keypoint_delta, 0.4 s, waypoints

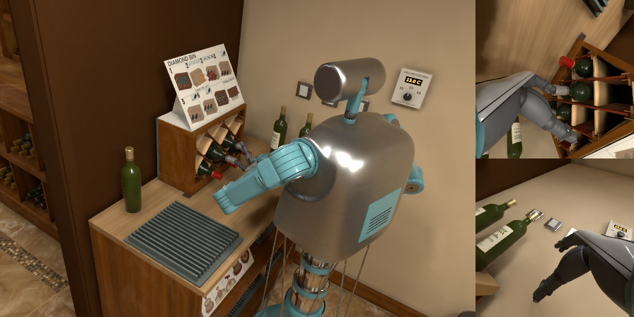R 585 932 1531, 6 35 93, -2 -93 36, 96, tips 15 -11 123, 21 105 125, 4 105 125. L 89 826 1385, -58 -16 80, 7 -99 -14, 96, tips 15 11 123, 20 -102 125, 4 -105 125. Base. Camera 1053, 5 52 85, 100 -10 0

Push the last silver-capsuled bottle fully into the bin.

R500500501t500500501i500500500m500500500 L474501516501497499499497500t500500500i503495498m500500500 B500500500
